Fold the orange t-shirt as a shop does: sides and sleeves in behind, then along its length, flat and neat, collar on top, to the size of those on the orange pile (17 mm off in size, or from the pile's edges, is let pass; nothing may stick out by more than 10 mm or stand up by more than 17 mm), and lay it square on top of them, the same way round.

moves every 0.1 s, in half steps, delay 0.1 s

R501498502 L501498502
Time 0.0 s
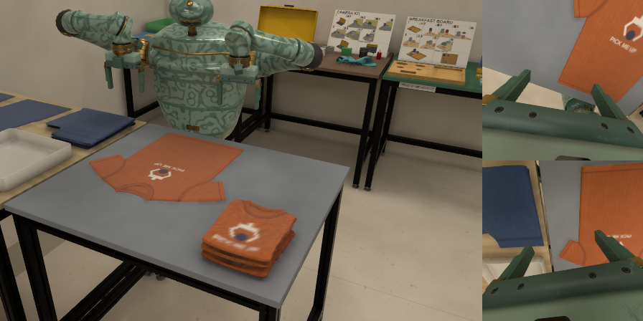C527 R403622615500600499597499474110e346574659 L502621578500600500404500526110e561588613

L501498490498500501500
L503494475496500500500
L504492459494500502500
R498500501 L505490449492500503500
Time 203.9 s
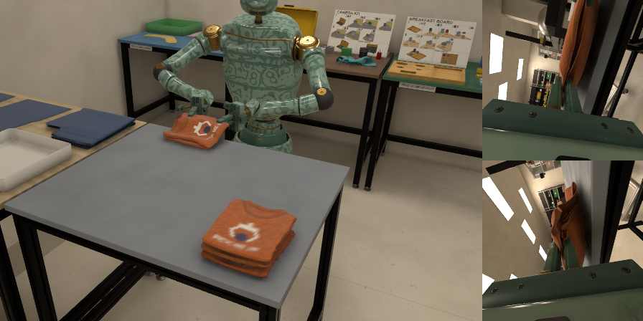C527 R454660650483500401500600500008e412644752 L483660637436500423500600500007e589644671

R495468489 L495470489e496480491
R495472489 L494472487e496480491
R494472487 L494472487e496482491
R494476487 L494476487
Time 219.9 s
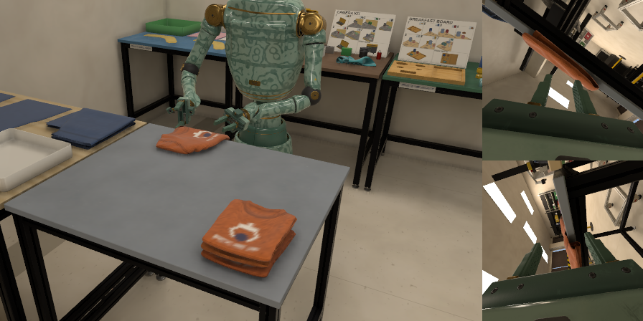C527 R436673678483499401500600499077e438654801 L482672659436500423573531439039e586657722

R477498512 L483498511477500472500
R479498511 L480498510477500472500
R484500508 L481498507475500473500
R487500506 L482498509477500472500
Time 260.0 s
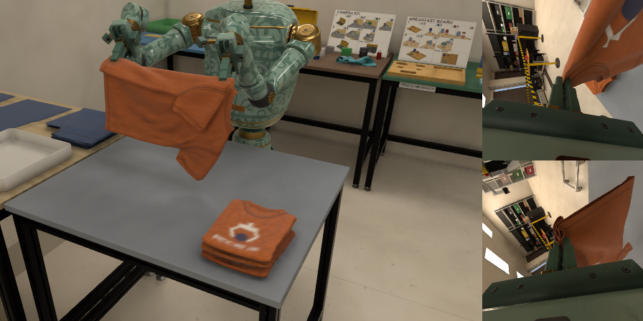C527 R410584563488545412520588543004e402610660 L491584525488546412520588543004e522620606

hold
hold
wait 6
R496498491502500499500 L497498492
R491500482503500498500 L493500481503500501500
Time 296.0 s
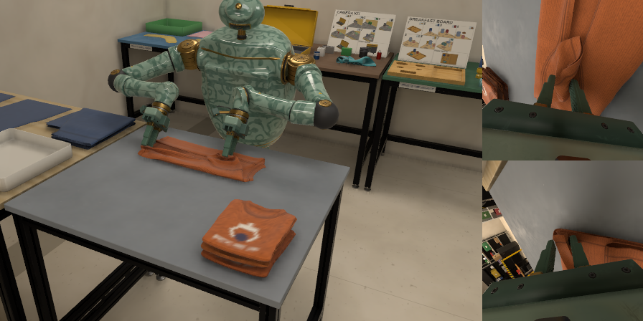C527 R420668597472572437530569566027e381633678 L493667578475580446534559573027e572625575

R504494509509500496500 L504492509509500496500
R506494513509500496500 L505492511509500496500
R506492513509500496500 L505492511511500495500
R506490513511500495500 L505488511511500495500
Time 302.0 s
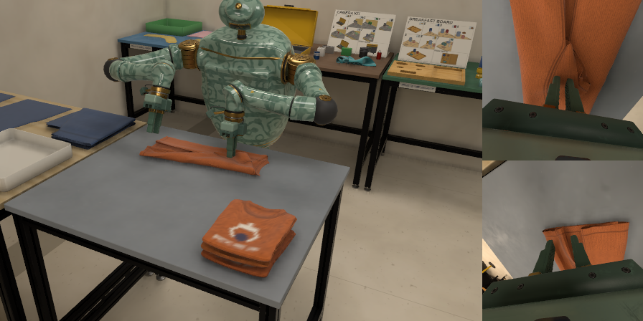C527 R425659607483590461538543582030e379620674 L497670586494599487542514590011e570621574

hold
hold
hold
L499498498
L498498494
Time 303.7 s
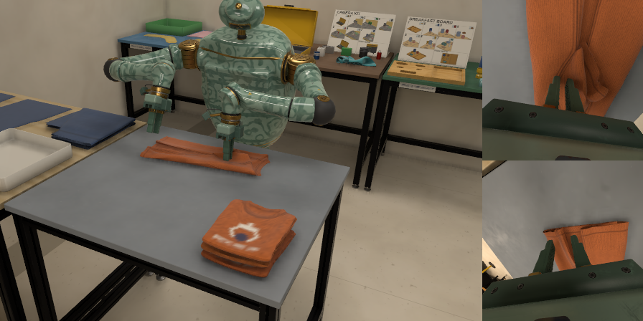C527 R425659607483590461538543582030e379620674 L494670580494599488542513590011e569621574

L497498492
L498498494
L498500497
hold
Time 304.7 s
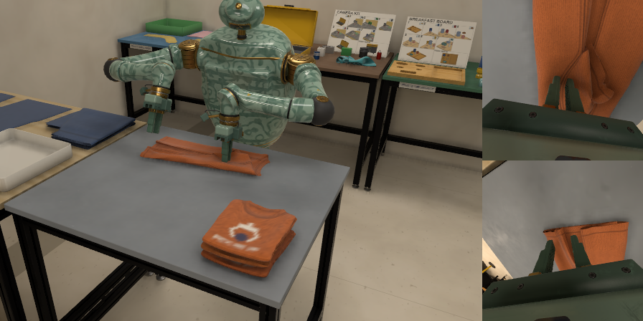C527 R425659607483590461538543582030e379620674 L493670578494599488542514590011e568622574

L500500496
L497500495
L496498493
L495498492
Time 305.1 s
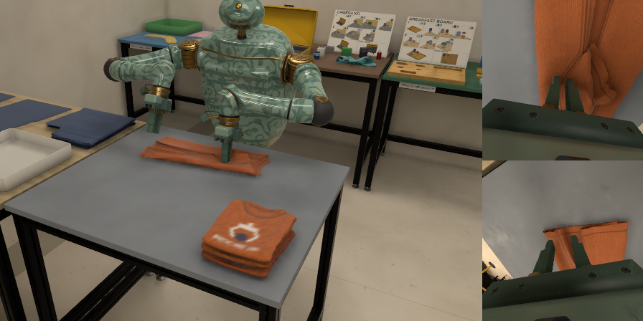C527 R425659607483590461538543582030e379620674 L492671577494599488542514590011e567622574

L495498489
L495500489
L492500488
L492498488
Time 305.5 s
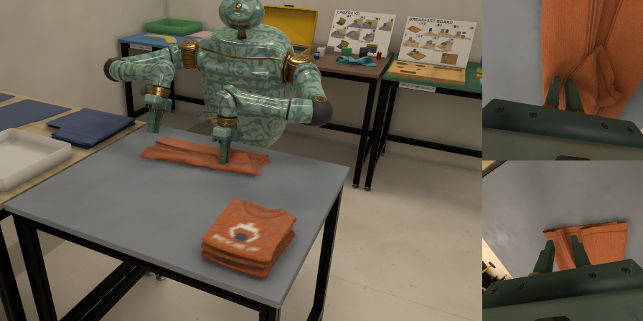C527 R425659607483590461538543582030e379620674 L491670574494599488542514590011e566622574

L495498489
L495498489
hold
hold
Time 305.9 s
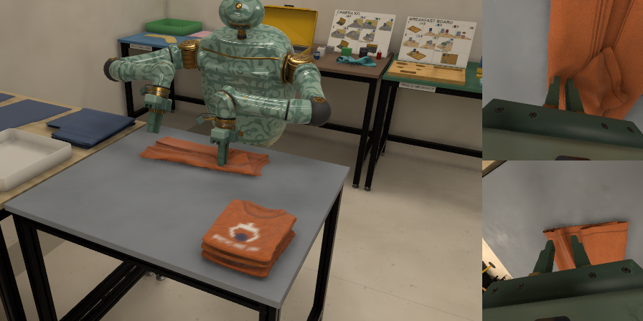C527 R425659607483590461538543582030e379620674 L489670571494599488542513590011e565622574

hold
R503498498504500500510 L498500497
R505500497508500497521 L493500490
R505502497509500496500 L494500487
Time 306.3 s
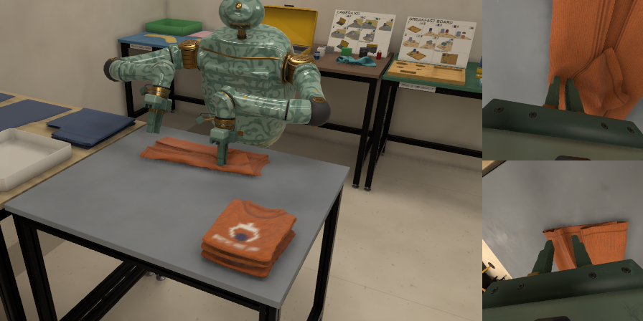C527 R425659607483591462538541583040e380620673 L489670571494599488542514590011e565622574

R506502498511500495511 L496500491
R507500496511500495500 L496500493498500501500
R507502496511500495511 L496500493
R505504497513500494500 L498498494
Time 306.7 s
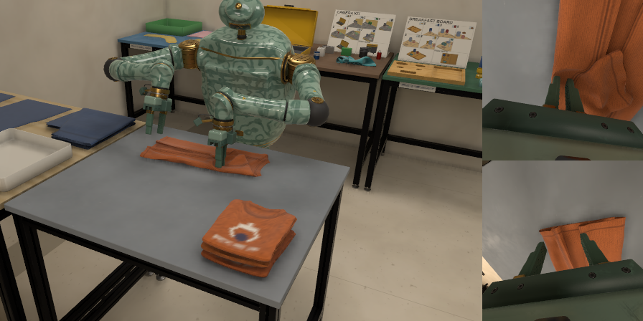C527 R427659606487595471539532586073e381618669 L488671568494599487542514590011e563623574

R505504497513500494510 L498496497
R507504496513502494500 L499490498
R508504497513500494508 L502484499
R506506498513500494500 L503476501
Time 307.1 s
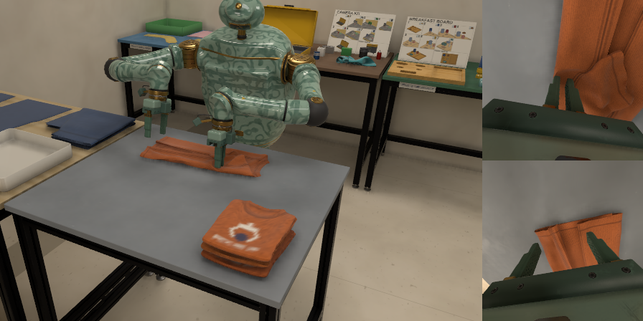C527 R428661605491598481541521589091e383618666 L487669567494599487542514590011e563622574

R505506497513500494505 L506472501
R505506497513500494500 L510478501502500499500
R504508500515500493503 L517488501506500498500e512498500
R503508498516500495500 L533494503508500497500
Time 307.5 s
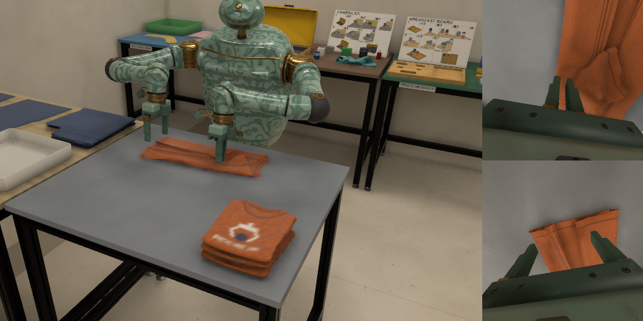C527 R429662604495599490542511590096e384617663 L489665567494599487542514590011e564619574

R503508498514500496500 L548496505508500497500
R503506501508500497500 L559496507507500496500
R501508502503500498500 L563496509508500495500
R502510499 L558498508509500496500
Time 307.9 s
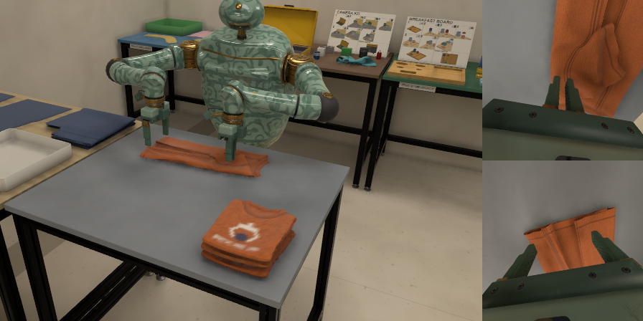C527 R429664604499600500542501591099e386618660 L500664568497600494542507591011e575618575

R502510499 L549500506509500496500
R502512499 L536500508507500496500
R500512500 L522500508
R500512500 L513502506
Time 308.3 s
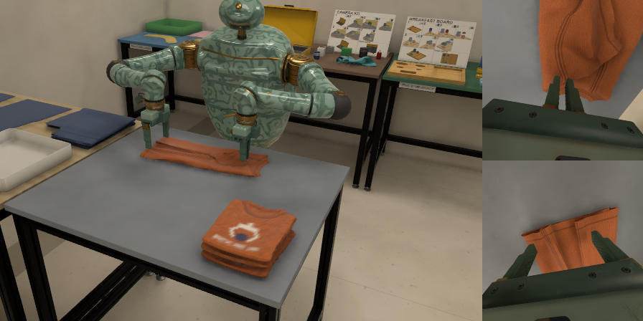C527 R430667603500600500542500591099e386619660 L509664569499600499542501591011e582617576

R501510502 L509504506502500499500
R501510502 L509508506
R500512500 L508510505
R500512500 L505510504
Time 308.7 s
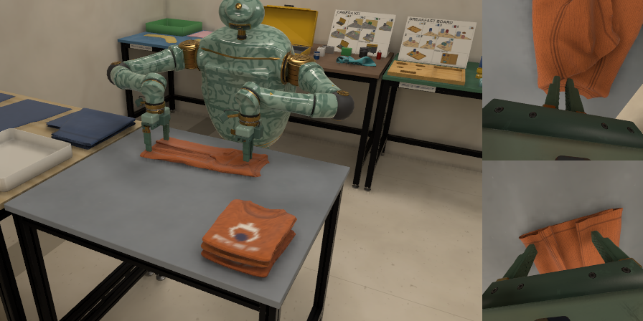C527 R430670603500600500542500591099e386621660 L511665571500600500542500591011e584618577

R501510502 L504510502
hold
hold
hold
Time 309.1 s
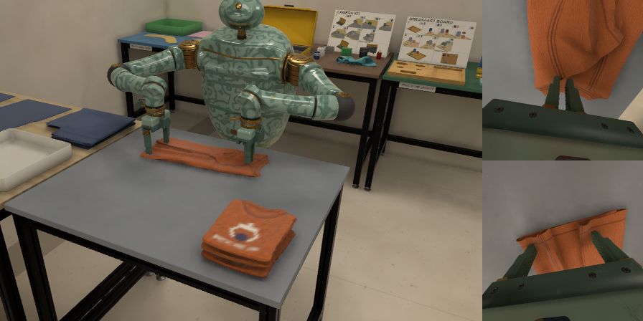C527 R430672603500600500542500591099e386622661 L512667571500600500542500591011e585619577

hold
R500488500 L498498501
R500476500502500499500 L496498500
R503472501
R504476500500500500503 L498498501
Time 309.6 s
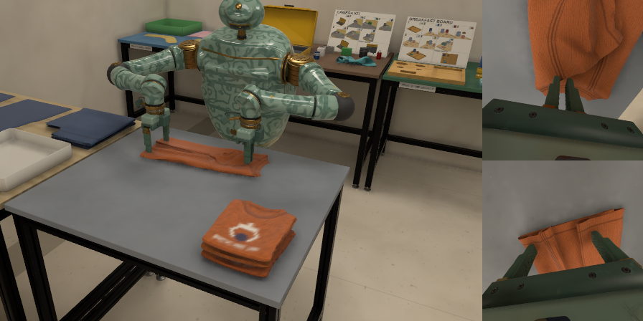C527 R430669603500600500542500591099e386621660 L512667571500600500542500591011e584619577

R506482498 L497498499
R512490497500498500488 L497498499
R528494492500496500500 L497498499
R546494487500496500488 L497498499
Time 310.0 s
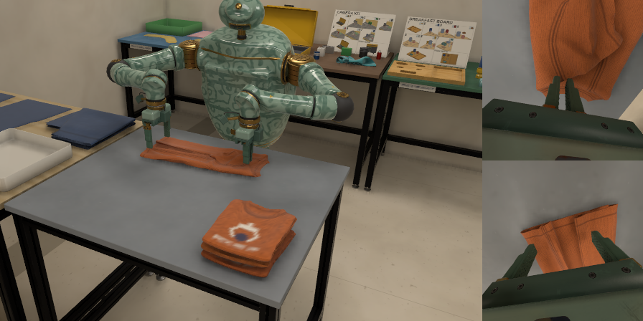C527 R431666603500600500541500591090e387618659 L511667571500600500542500591011e583619577

R564496480500494500500e536502456 L498498501
R576498477500494500488e545504447 L498498501
R582498476500496500500e551500446 L497500499
R579498475500494500492 L497500499
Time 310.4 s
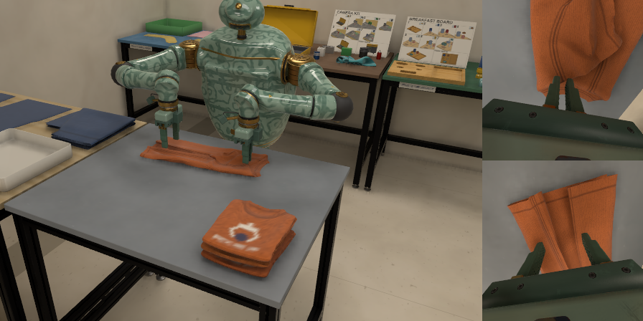C527 R444665598500600501538499593066e394618649 L510667571500600500542500591011e583619576

R570496479499494498500 L498500501
R560498483499494498500 L498502501
R540500488 L498506501
R524502494498498501500 L498508501
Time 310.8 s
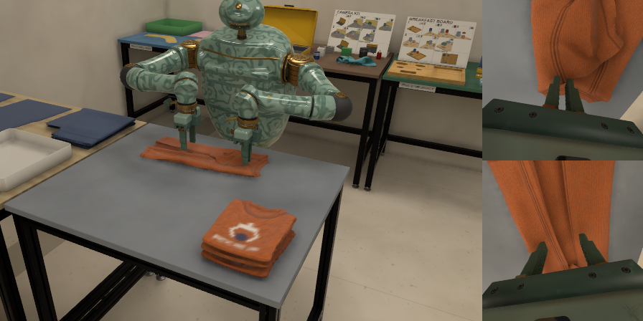C527 R460665593500600501534499594058e406617639 L510667570500600500542500591011e582619576

R515506497 L497506502
R511512498499500498503 L498506501
R508518497 L498508501
R506520498500500500496 L498510501
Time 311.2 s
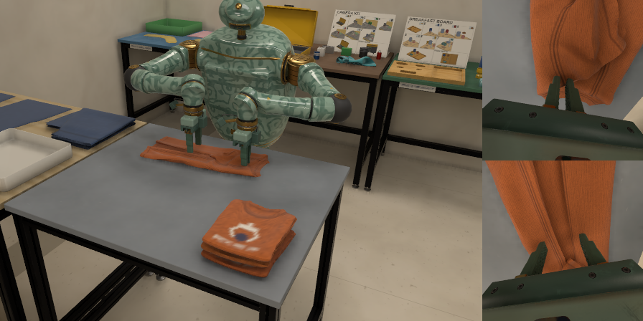C527 R464666592500600500533500594061e409618637 L509669570500600500542500591011e582620576

R504522500 L500508500
R503520501 L500506500
R501512502 L500504500
hold
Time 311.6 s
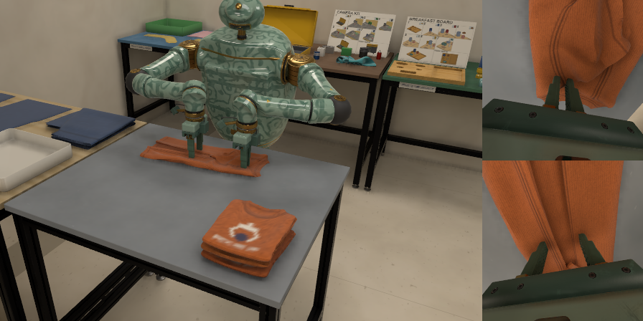C527 R465671591500600501533499594057e410621637 L509671570500600500542500591011e582621577

hold
hold
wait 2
R500498500500498500504 L499498498501500497500
R500498500497498499508 L498498494
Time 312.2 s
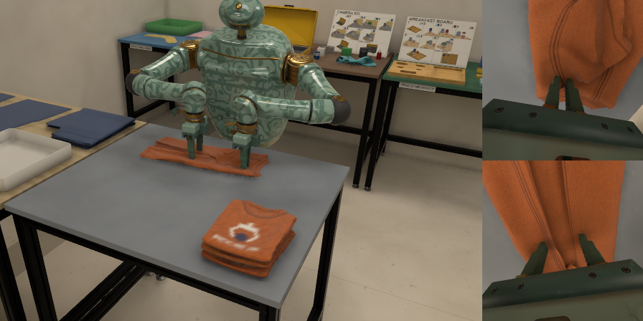C527 R465672591500600501533499594057e410622637 L509671570500600500542500591011e582621577

L497500492
R501500502500500500504 L497500492
L497498492
R500500500500500500504 L497498492
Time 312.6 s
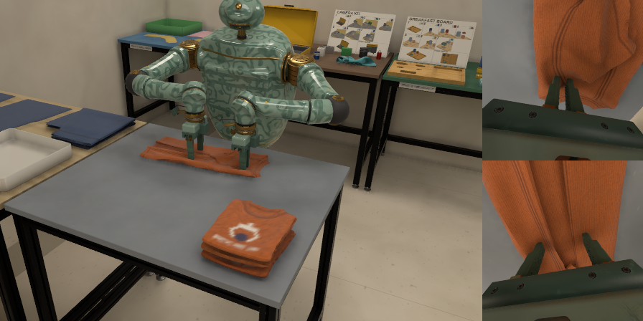C527 R465672591500600500532500595069e410622637 L508671568501600500542499591011e580621576

R498498501 L496498491
R499498503500500500505 L496500491
L496500491
R500500500500500500504 L497498492
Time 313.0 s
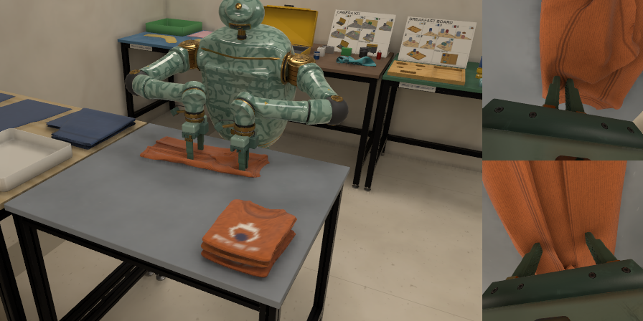C527 R465672591500600500532500595078e409622637 L508671566501600500542499591011e579621576

L497498492
R501498502500500500504 L496500491
R501498502 L496500491
R501498502500500500504 L497498492
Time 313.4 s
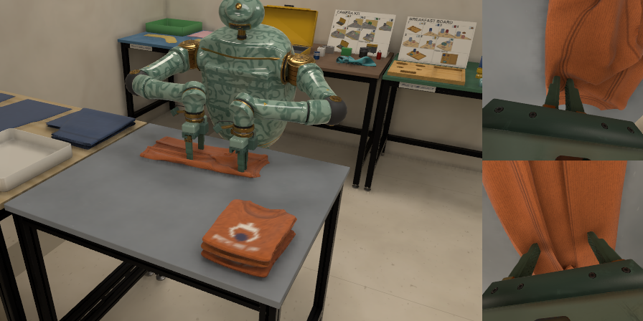C527 R465672591500600500532500595086e409622637 L507671564501600500542499591011e578622576

L498498494
L497498495
R500500500
hold
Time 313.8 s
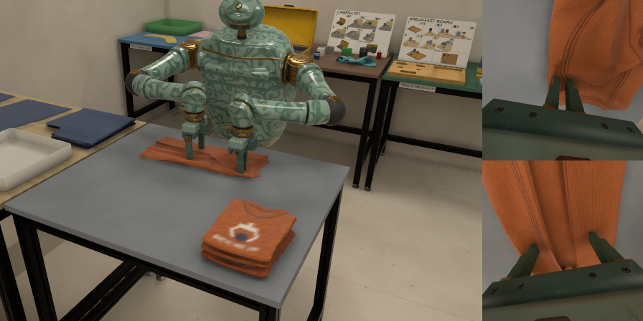C527 R465672591500600500532500595090e409622637 L506671562501600500542499591011e577622576

hold
hold
R501490502 L500492500
R499480503 L500482500500500500504
R498478501 L501478502
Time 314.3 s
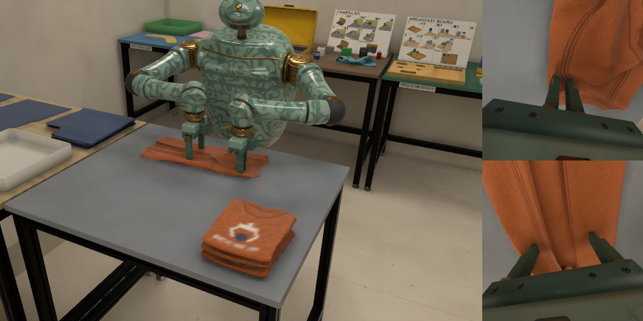C527 R465671591500600500532500595090e410621637 L506671562501600500542499591011e577621575

R498478501500500500503 L501478502
R498478501 L501480502
R498480501500500500495 L499480503
R498482501 L498482504
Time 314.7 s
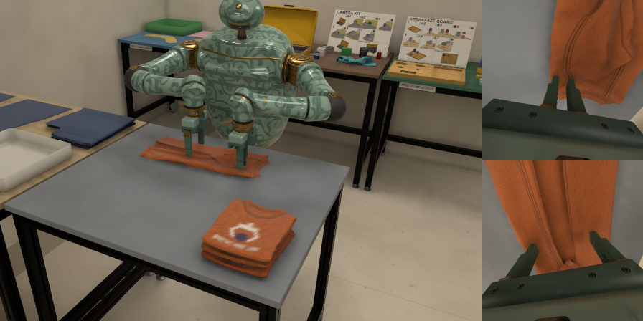C527 R465666591500600500532500595093e409618637 L506666562501600500542499591015e577618575

R497482499 L498484504
R494486499500492500500e500500500 L499486506500492500504
R493488500500484500494 L499488506498484501503
R487490501500478500500 L495488510498478501500
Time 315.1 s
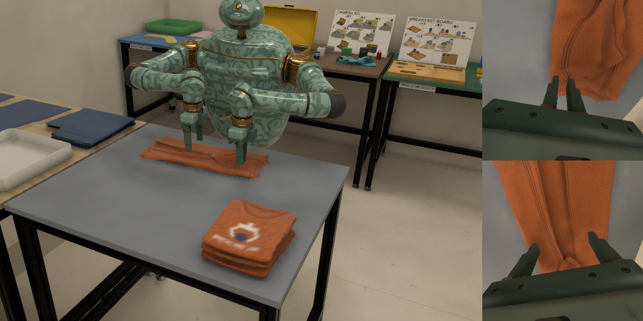C527 R464663591500600500530500596088e409616637 L506663563501600500540499592017e577616575

R481490503500472500492 L489488516500472500500
R473490503500468500500 L484488523500470500500e486490497
R465490501500470500491 L481488526501470502505
R459490503500470500500 L477488531499470503500
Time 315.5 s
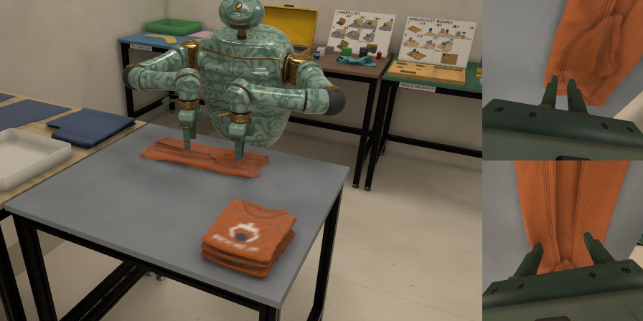C527 R460661591501600500510500600074e406617639 L504661566501600500521500598018e575613574

R453490504500468500489 L471490536498470501500
R450492504499468498500 L468490539500468500500
R449494502499468498490 L465490542500468500505
R449494502500468500500 L463490543501470502500
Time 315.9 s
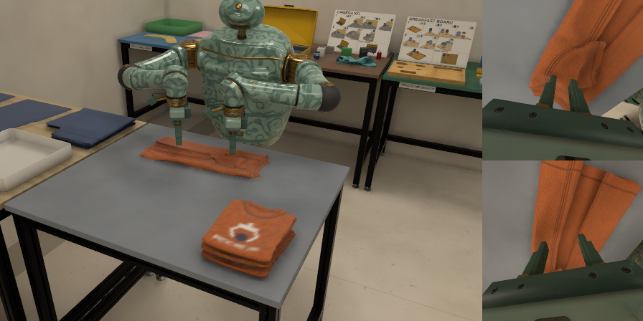C527 R449659592501600500485500599054e401618643 L498658574500600499497501600023e570609574

R448492505500468500492 L463492546501468502500
R452494503500468500500e483514518 L458494546500468500500
R453494502500468500496e486516516 L456494545498468501500
R459496503500468500500 L456494543499468503500
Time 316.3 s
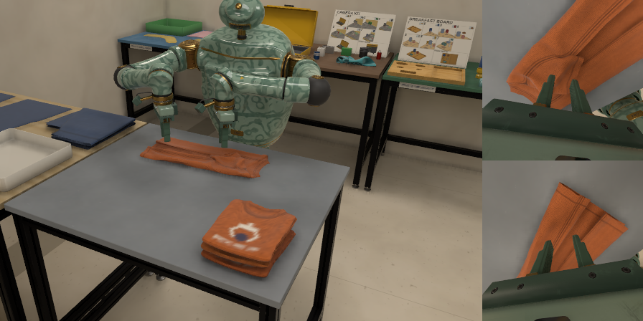C527 R438658592502600501461500592036e396621648 L489657583500600499472501596028e561604573

R466496503500468500500 L458494542501468502505
R475498502500470500500 L458496539501468502500
R481500500500472500500 L456500538501470502500
R484500498500474500500 L451500539498472501497
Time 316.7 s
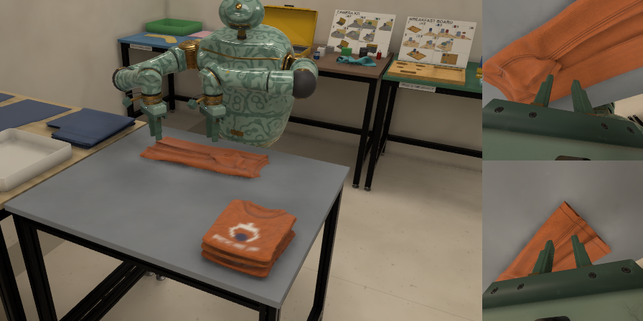C527 R430657593502600502440500580032e394623651 L479656592499600498449501586033e550599575

R486500500500478500503 L447500539498474501500
R487502501500478500500e496498505 L441502541499474503500e436496520
R488504500500478500497e496498505 L439504542501474502500
R490506499500478500500 L437504543501474502500
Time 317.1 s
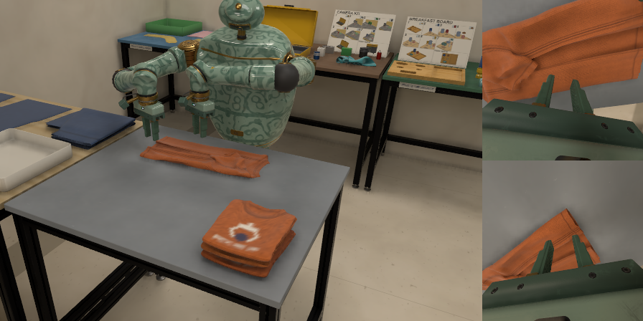C527 R427658593502600502426500567035e393624652 L467657601499600497432502573030e536596578

R491506501500480500500 L437504543499474503500
R491506501500480500500e498504504 L439504542499474503500
R493506500500480500500e496498505 L443506537498474501500
R496506500499480498500 L447506532498476501500
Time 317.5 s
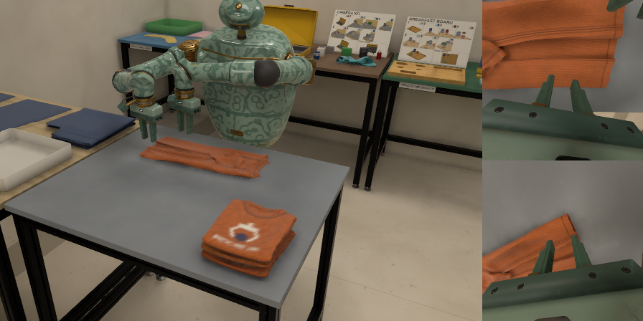C527 R425659592502600503416500554031e393625653 L454658610499600497418501558030e521595586

R496506500497480499500 L452506529499476503500
R496506500498480501500 L460506523499476503500
R498506501500480500500 L467506519499478503500
R501506502500488500500 L474506515501486502500
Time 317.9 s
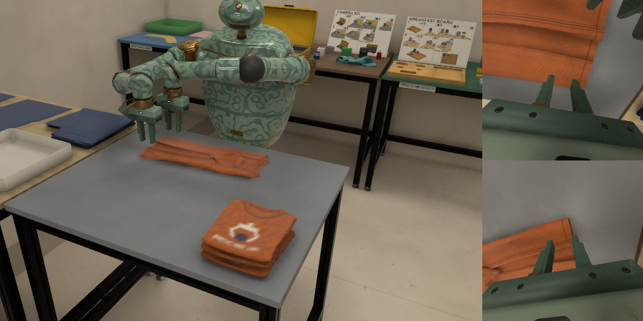C527 R423661592502600503408500540031e393627653 L443660617500600496409501541030e511594594

R501508502500496500500 L477508512500494500500
R500508500 L480510510
R500508500 L484510508
R501508502 L487512506
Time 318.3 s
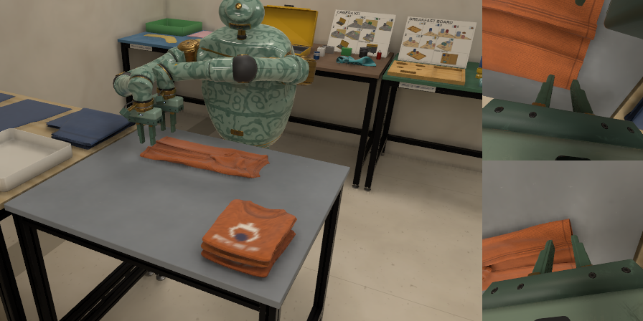C527 R423663592502600503406501535031e393629653 L438662620500600497406501535030e506596598

R503508501 L489512505
R501508502 L492512505
R501508502 L493512504
hold
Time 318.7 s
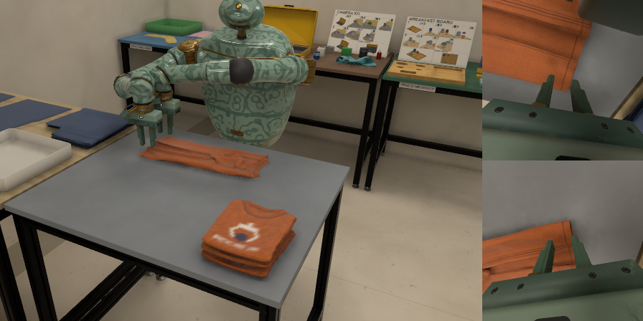C527 R423665592502600503406501535031e394630654 L435665621500600497406501535030e503598600

hold
hold
R503502498 L507502507499500503500
R505508497501498502500 L510506512500500504500
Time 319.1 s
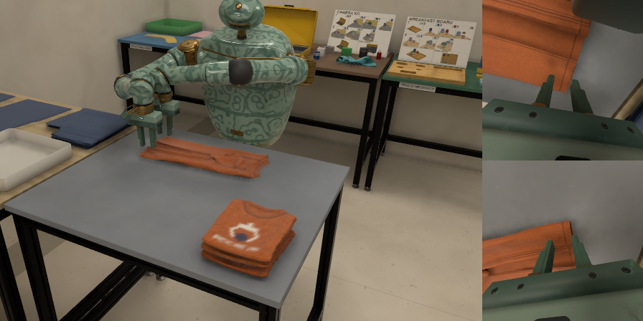C527 R423666592502600503406500535031e394631654 L434666621500600496406501535030e503599601

R508510497 L513508513
R508510497 L513510513
R503510498 L510510512
R503510498 L508510512
